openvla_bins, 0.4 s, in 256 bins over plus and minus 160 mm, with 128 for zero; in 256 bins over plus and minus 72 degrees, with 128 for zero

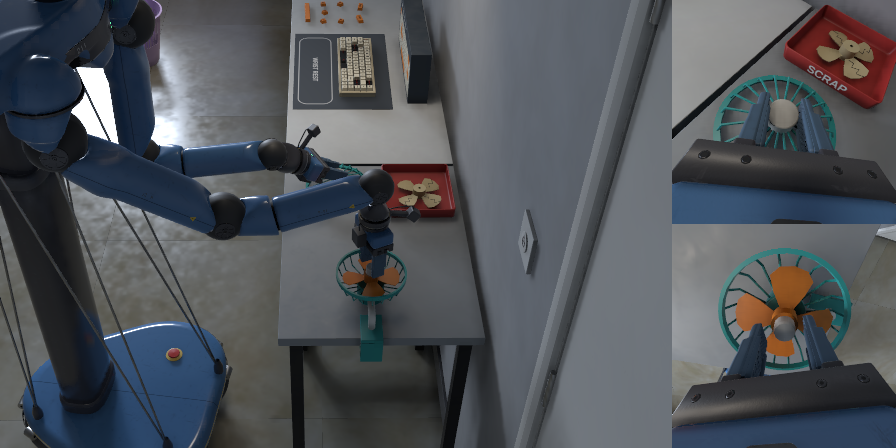R 81 89 1953, -1 74 67, 41 62 -67, 45. L 5 -138 2294, 73 15 67, 48 59 -65, 34. Camera 2251, 1 -74 -67

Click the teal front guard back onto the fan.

126 135 88 134 145 117 121 137 128 70 128 136 136 65
